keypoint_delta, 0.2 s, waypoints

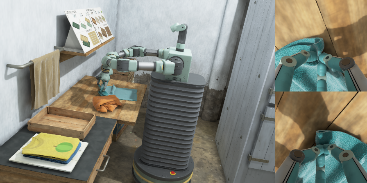R -205 741 2112, -17 98 1, 98 17 0, 0, tips 0 -2 146, 4 6 148, -12 5 143. L -206 742 1952, -13 99 1, -99 -13 1, 7, tips 0 4 146, 11 -10 146, -14 -6 144. Base. Camera 1593, 4 35 94, 99 -11 0

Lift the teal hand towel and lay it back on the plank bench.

R504494500470495500530505500t500525481i466477467m525487481 L504494500485498500515502500t500475482i470521475m527513481
